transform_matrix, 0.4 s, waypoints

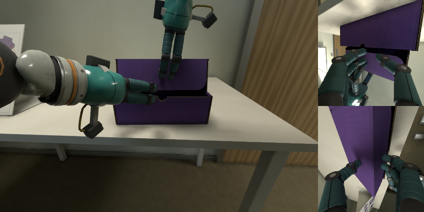R 551 -17 150, 25 16 -95, -97 -2 -26, 47, tips 0 -32 145, 12 33 147, -12 31 146. L 489 37 105, 79 -52 -32, 55 83 0, 21, tips 0 19 145, 12 -19 147, -12 -18 146. Base. Head 0 24. Camera 193 0 200, 91 0 -41, 0 -100 0
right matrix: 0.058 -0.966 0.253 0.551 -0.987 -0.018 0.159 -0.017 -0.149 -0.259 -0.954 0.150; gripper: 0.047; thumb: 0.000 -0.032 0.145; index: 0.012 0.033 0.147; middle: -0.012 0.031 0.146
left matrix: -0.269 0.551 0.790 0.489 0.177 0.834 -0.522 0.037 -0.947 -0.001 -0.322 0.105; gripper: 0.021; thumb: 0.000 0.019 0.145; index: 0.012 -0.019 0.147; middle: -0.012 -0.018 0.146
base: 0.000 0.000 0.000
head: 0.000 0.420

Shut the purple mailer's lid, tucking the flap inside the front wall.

right matrix: 0.061 -0.959 0.275 0.550 -0.987 -0.017 0.159 -0.018 -0.148 -0.281 -0.948 0.144; gripper: 0.028; thumb: 0.000 -0.028 0.145; index: 0.012 0.028 0.146; middle: -0.012 0.027 0.146
left matrix: -0.270 0.551 0.790 0.505 0.177 0.835 -0.521 0.038 -0.947 -0.001 -0.322 0.105; index: 0.012 -0.019 0.146
